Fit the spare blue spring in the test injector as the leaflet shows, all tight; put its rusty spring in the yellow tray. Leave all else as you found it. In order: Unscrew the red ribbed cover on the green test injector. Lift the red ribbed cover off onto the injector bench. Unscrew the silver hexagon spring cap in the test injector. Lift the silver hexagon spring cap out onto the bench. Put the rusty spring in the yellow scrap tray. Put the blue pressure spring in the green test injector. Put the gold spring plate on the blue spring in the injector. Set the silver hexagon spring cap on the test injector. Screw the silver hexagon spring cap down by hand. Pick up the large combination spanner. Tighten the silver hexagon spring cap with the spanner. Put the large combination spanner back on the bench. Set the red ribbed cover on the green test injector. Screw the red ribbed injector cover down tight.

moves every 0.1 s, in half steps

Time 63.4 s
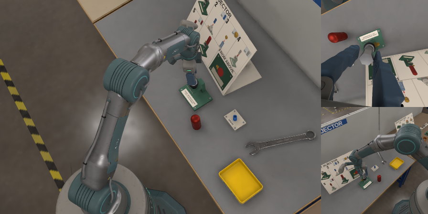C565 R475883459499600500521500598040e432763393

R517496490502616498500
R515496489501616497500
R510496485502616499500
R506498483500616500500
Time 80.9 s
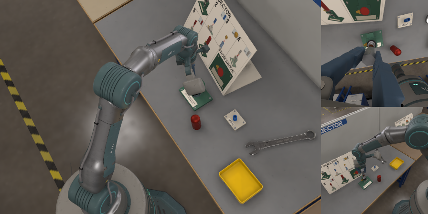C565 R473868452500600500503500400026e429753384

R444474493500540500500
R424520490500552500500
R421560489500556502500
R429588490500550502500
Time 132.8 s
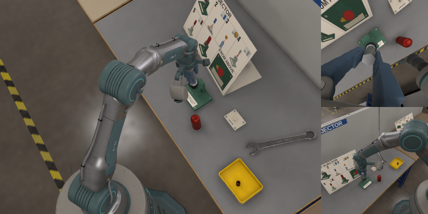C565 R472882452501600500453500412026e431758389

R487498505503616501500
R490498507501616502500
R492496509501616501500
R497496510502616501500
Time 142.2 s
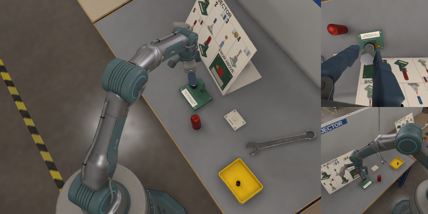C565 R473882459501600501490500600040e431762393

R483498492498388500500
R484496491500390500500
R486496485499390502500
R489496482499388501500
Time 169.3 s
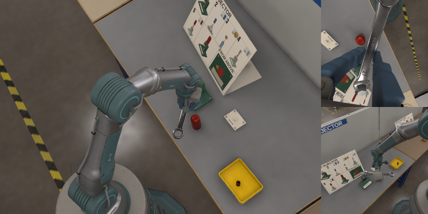C565 R463880422483599505406483528025e430746371

R501496487
R499496488
R499496486
R499494486
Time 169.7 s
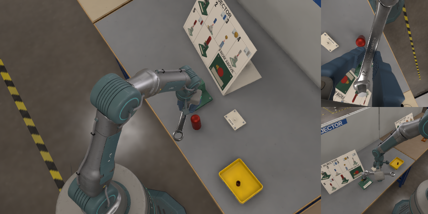C565 R463880420484599505406483528025e430745370

R499494486
R499494488
R499496488
R500496490
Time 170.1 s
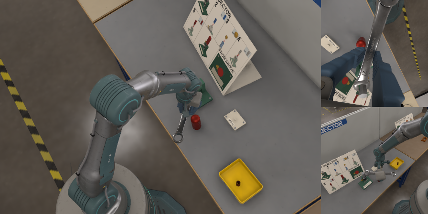C565 R463880418484599505406483529025e430744369

hold
R499494496
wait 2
R498482490
R498468484
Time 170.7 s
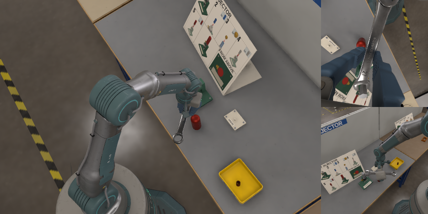C565 R463879417484599505406483529025e429744368

R498452484
R503446487500496500500
R528458487500482500500
R557478482500464500500
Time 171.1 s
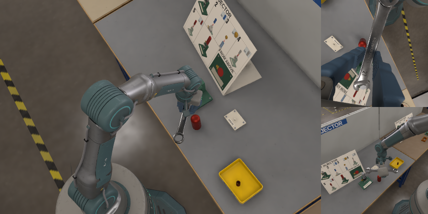C565 R465869415484599504404483523025e427740363

R583506476500450500500
R596528473500442498500
R602542471500438498500
R605548469498436498500
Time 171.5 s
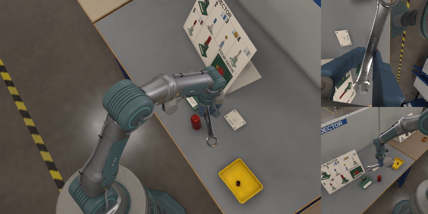C565 R485875410482598497403482481025e440748366

R607554467499434496500
R610556470500434496500
R610556469499434497500
R611556469500434497500
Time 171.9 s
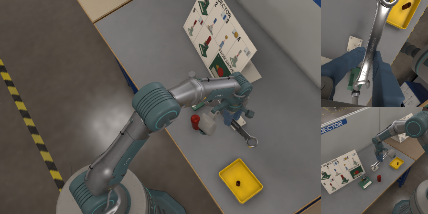C565 R509888403485598489425482437025e456763370

R612556468501432496500
R612554470501432494500
R610554472500434496500
R608556473501436497500
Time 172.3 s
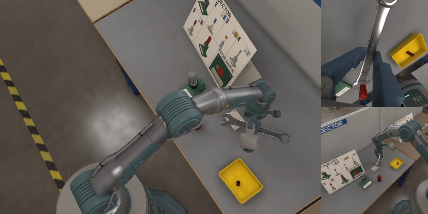C565 R533901397493598483466482408025e470780370

R605556474501438497500
R597556476501442496500
R585556479500448496500
R569556483500458496500
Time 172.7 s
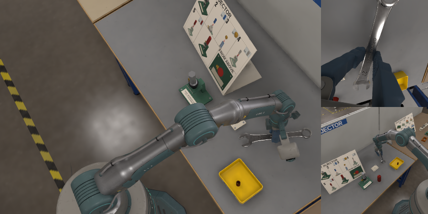C565 R554914392500598482508482402025e480800369

R540550491501476496500
R513538499
R498522501
R496510501
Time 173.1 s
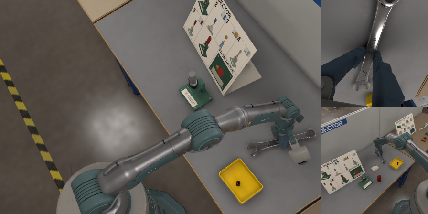C565 R560923390504598482518482403025e482809368

R498502500
hold
hold
hold
R498496500502500499510
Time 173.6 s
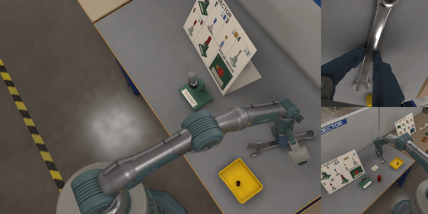C565 R560924390503598482518482403025e483811368

R498496500502500499507
R498494500
R498492500
R497476497
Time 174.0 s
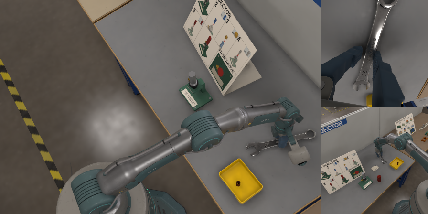C565 R560924391504598483518483403032e482810368

R493454496
R468438502502498500500
R439436512502494500510
R412442521504490501500
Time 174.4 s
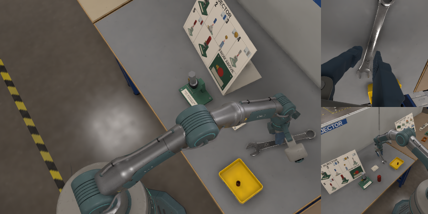C565 R553913392504599484520484403032e478795368

R396454526505490503500
R386464527507490504500
R382468529507488504508
R379470530507488504500
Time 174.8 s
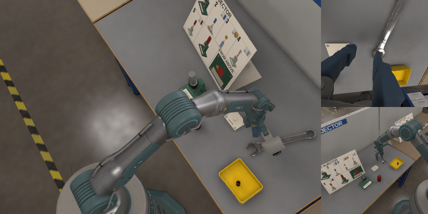C565 R530904398504599489529489405050e466774370

R376472529507488504500
R376474529507488505500
R377474530507488505508
R380478529507488505500
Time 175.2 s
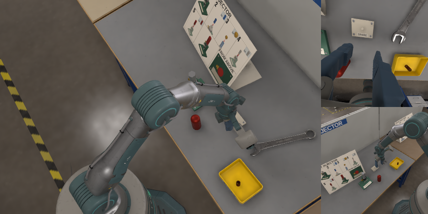C565 R504899404503600495537494407058e452760372

R383482528507488505500
R392492526506488505500
R405502523505490504500
R437514515503494504500
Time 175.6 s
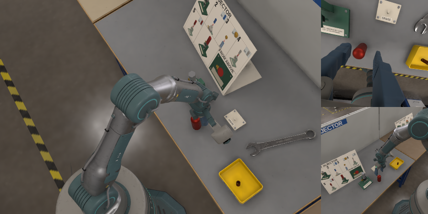C565 R483897410502600499544498410058e441753374

R467522508503496504500
R487516502
R496504500
hold
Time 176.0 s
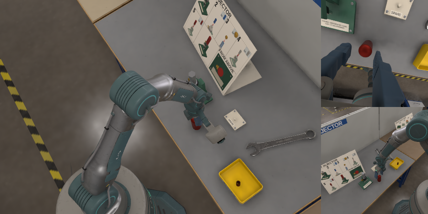C565 R476900412500600500546500411058e440754376

hold
hold
hold
hold
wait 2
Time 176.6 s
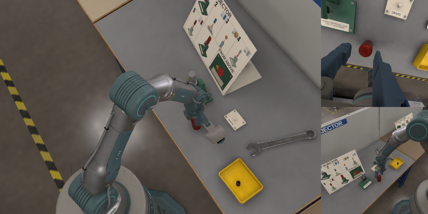C565 R476900412500600500547500411058e440754376

R497512501500500500496
R494530503
R496548503
R498556499
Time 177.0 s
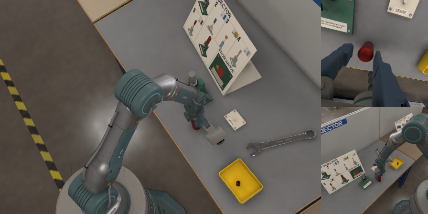C565 R476908413500600499546499411054e443758380

R499552497
R496538498
R496518500
R496504503
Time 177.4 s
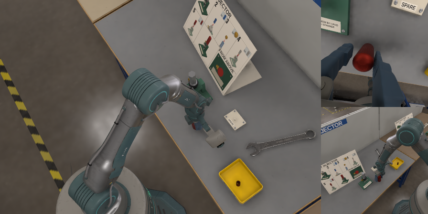C565 R475916413500600500546500411054e446765384

hold
hold
R498496499502500501460
R498496499502500501460
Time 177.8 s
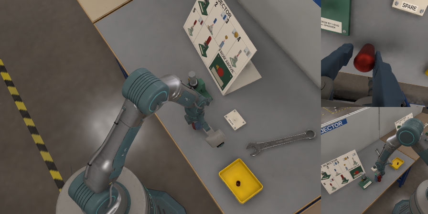C565 R475916413500600500547500411054e446765384

R499496497500500500460
R499498497500500500460
R498498499500500500490
R498498499500500500490
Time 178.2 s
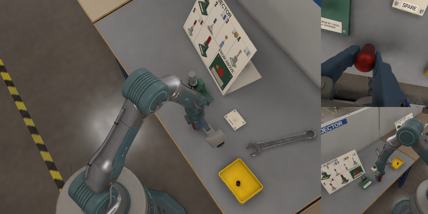C565 R475916413500600500547500411039e446765384

R499498497500500500490
hold
hold
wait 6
R499490497
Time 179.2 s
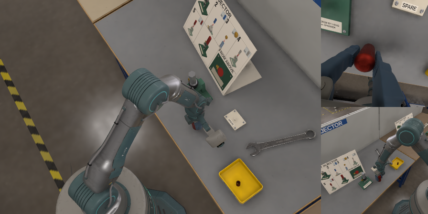C565 R475916413500600500547500412039e446765384

R499480497
R498454504
R499430511501498498500
R499410522500494500500
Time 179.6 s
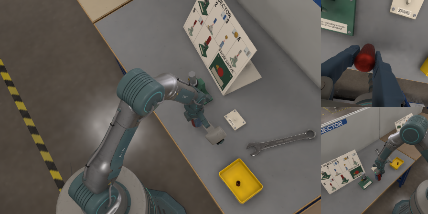C565 R476907414500600500547500412039e442759381

R498398533500492500500
R501392544500490500500
R502390548500490500500
R503390553499488502500
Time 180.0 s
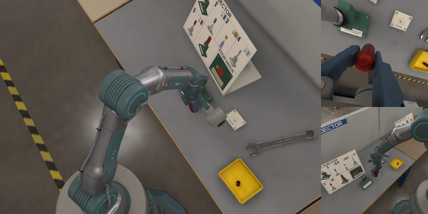C565 R476885423501600500553499415039e433749375

R502392560501486503500
R501402573502484501500
R502416580500482500500
R501444584500482500500
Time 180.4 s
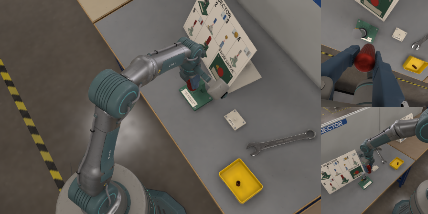C565 R477864439500600499563499422039e428747376

R502474579502482501500
R502506552503488500500
R501522520
R499516501
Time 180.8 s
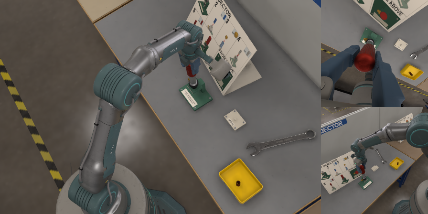C565 R477864451500600500570500428039e429752382

hold
hold
hold
hold
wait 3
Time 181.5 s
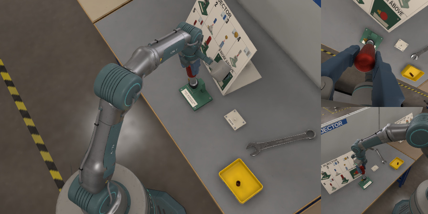C565 R477864451500600500569500428039e429752383

R497500497
R496504499
R496506499
R497508497
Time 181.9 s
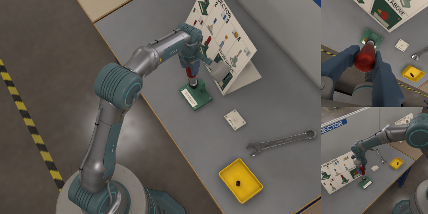C565 R477866452500600500569500428039e430753383

R499508496
R500508497
R500508497
R499508499
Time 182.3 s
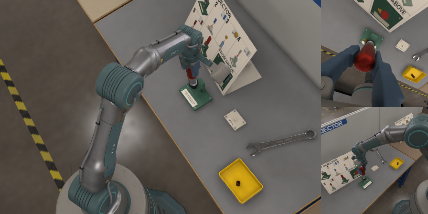C565 R477869451500600500569500428039e430754384

R497508497
R497508497
R500508497
R500508497
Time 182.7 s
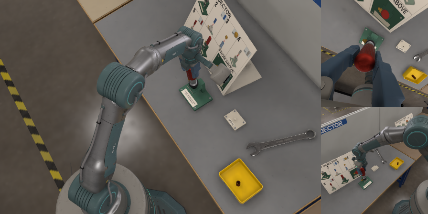C565 R477871451500600500569500428039e431755385

R499508499
R497508497
R497508497
R499508496
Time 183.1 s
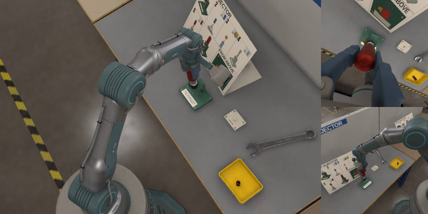C565 R477874452500600500569500428039e431756386

R499508496
R500508497
R499508499
R499508499
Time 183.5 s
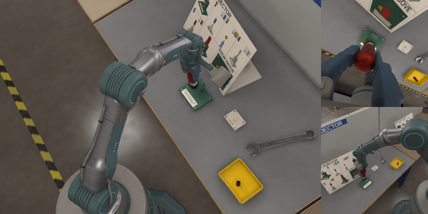C565 R477876451500600500569500428039e432757386

R497508497
R499508496
R500508497
R499508499
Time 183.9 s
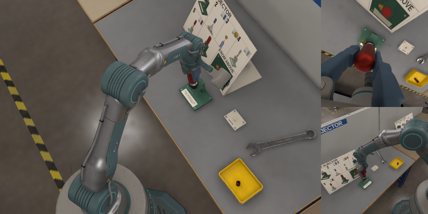C565 R477879451500600500569500428039e432758387

R499508499
R497508497
R499508496
R500508497
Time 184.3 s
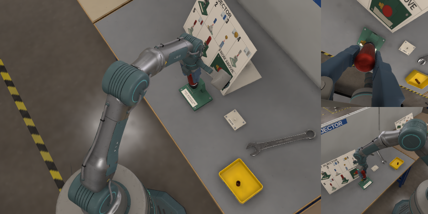C565 R477882451500600500569500428039e433759388

R499506499
R499506499
R497508497
R499508496
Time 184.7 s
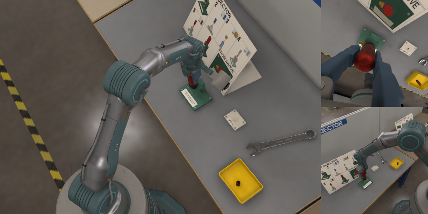C565 R477884451500600500569500428039e434760389

R500508497
R499508499499500501500
R497508497
R499498499500500500500
hold
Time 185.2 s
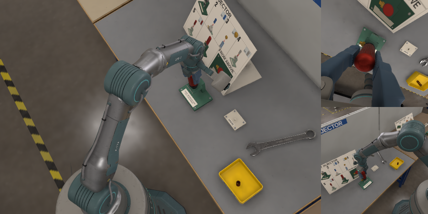C565 R477885452500600500569500428039e434761389

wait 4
R497498497
R497498497499502501500
R494498494499520501500
R493498493500544500500
R487498491499574502500
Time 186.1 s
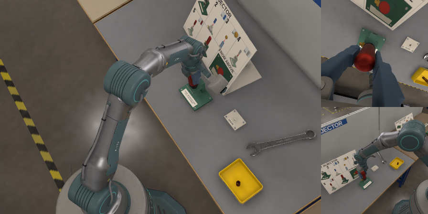C565 R476885451500600500557500418039e434760389

R483498493499598502500
R480498495499608502500
R480498499500610502500
R480498503500610502500
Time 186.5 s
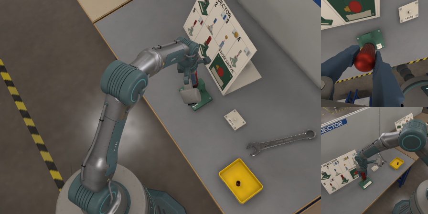C565 R473885450500600500482500402039e432759389

R483498507500610502500
R485498510501610502500
R486498512501610502500
R492498514501610501500
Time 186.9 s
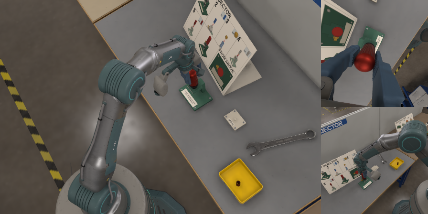C565 R470885452500600499421500439039e430759390

R495498516502610501500
R498498516504610501500
R502498516504610501500
R505498516504610500500
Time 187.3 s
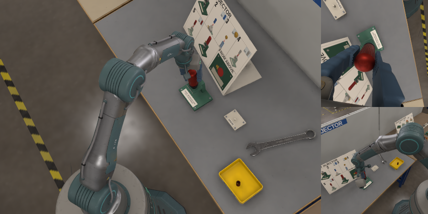C565 R469885456500600499404500529039e430761392

R508498512504610499500
R512498509504610498500
R514498507503610497500
R516498502501610498500
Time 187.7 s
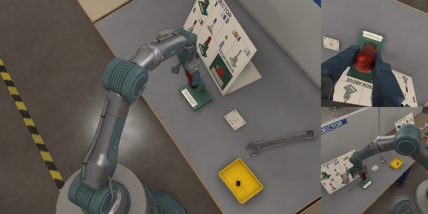C565 R472885459499600499457500590039e432763394

R518498500501610498500
R517498496500610498500
R516498492502610498500
R514498487502610498500
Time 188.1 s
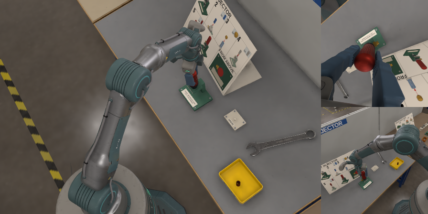C565 R476885459499600500538501592039e434765394

R513498484499610498500
R509498482499610498500
R508498480499610499500
R504498479498610499500
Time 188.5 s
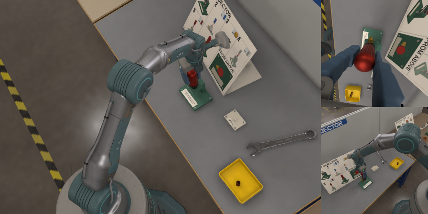C565 R478885457499600501590501543039e435764392

R499498478498606499500
R496498481498584500500
R495500486498558500515
R496498493498530498500
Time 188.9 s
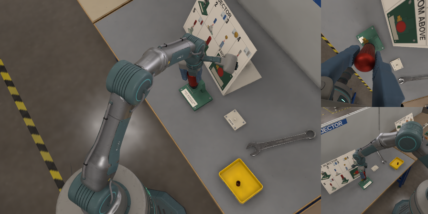C565 R478885454500600501595501470039e435762390

hold
R497498499
R497498499500494500500
R503496501500478500500
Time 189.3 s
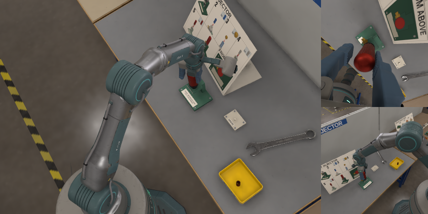C565 R478885453500600500594500467054e435762391

R506496504500456500500
R505496511500428500500
R503496516500404500500
R496496520500392500500
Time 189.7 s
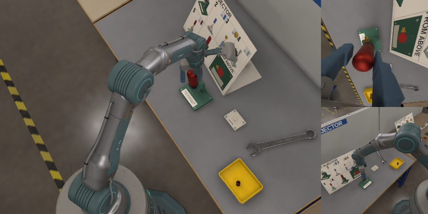C565 R479885456500600500598500517054e435764392

R491496519500390500500
R485496515502392501500
R482498512503392499500
R480498508501392499500
